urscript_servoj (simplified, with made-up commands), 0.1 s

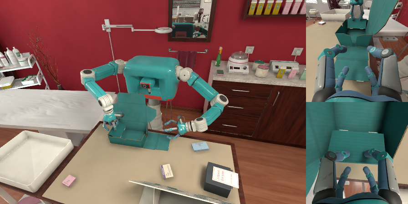R joints 92 39 -86 84 -81 79 -84, 507 -122 92, -2 1 -100, 82 -57 -2, 50, tips 0 -32 123, 32 0 123, 0 32 124, -31 0 123. L joints 19 61 -21 101 -52 57 -119, 438 243 95, 17 -93 -33, -65 -36 67, 66, tips 0 40 123, 40 0 123, 0 -40 123, -39 0 123. Torso joints 397. Base. Camera 1163 422 817, -78 -29 -56, -32 95 -4
right: servoj([1.6047, 0.6862, -1.5012, 1.4603, -1.4222, 1.3747, -1.4640])
right: rq_move(154)
right: set_thumb([0.000, -0.032, 0.123])
right: set_index([0.032, 0.000, 0.123])
right: set_middle([0.000, 0.032, 0.124])
right: set_ring([-0.031, 0.000, 0.123])
left: servoj([0.3249, 1.0599, -0.3723, 1.7713, -0.9110, 0.9892, -2.0761])
left: rq_move(121)
left: set_thumb([0.000, 0.040, 0.123])
left: set_index([0.040, 0.000, 0.123])
left: set_middle([0.000, -0.040, 0.123])
left: set_ring([-0.039, 0.000, 0.123])
set_torso([0.397])
set_base([0.000, 0.000, 0.0000])

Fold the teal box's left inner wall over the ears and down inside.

right: servoj([1.6039, 0.6858, -1.5024, 1.4608, -1.4245, 1.3732, -1.4637])
right: rq_move(153)
right: set_thumb([0.000, -0.031, 0.124])
right: set_ring([-0.032, 0.000, 0.124])
left: servoj([0.3851, 1.1602, -0.4348, 1.8174, -1.0080, 0.9830, -1.9571])
left: set_middle([0.000, -0.040, 0.124])
left: set_ring([-0.040, 0.000, 0.124])
set_base([0.000, 0.000, 0.0006])
